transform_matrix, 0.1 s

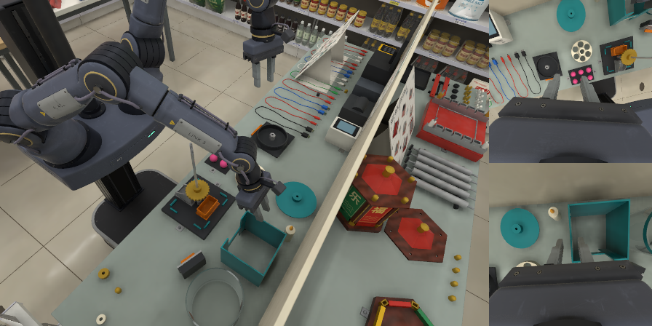R 655 21 175, 37 1 -93, 2 -100 0, 28. L 467 299 382, 19 -7 -98, -34 -94 0, 41. Base. Camera 760 -321 865, -28 53 -80, 84 54 7
right matrix: 0.927 0.025 0.375 0.655 0.023 -1.000 0.009 0.021 0.375 0.000 -0.927 0.175; gripper: 0.028
left matrix: 0.919 -0.343 0.194 0.467 -0.335 -0.939 -0.075 0.299 0.208 0.004 -0.978 0.382; gripper: 0.041
base: 0.000 0.000 0.000

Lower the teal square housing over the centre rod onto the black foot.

right matrix: 0.928 0.016 0.372 0.653 0.015 -1.000 0.005 0.020 0.373 0.001 -0.928 0.150
left matrix: 0.919 -0.343 0.194 0.467 -0.335 -0.939 -0.073 0.299 0.207 0.002 -0.978 0.382
